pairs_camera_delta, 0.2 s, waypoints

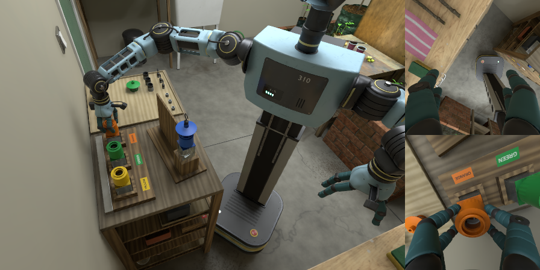R -394 -41 1031, -5 67 74, 2 74 -67, 39, tips 19 -27 131, 19 28 131, -19 28 131, -19 -28 131. L 382 172 624, -5 67 74, -84 -43 33, 112, tips 19 66 131, 19 -66 131, -19 -66 131, -19 66 131. Base. Camera 1708, 5 -67 -74

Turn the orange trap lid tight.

R: position x=+0 y=+0 z=+0 rotation rx=-0.9 ry=+11.5 rz=+12.5 grip=+4 thumb thumb_x=+0 thumb_y=-3 thumb_z=+0 index index_x=+0 index_y=+3 index_z=+0 middle middle_x=+0 middle_y=+3 middle_z=+0 ring ring_x=+0 ring_y=-3 ring_z=+0 | L: position x=+0 y=+0 z=+0 | base forward=+0 left=+0 turn_left=+0.0
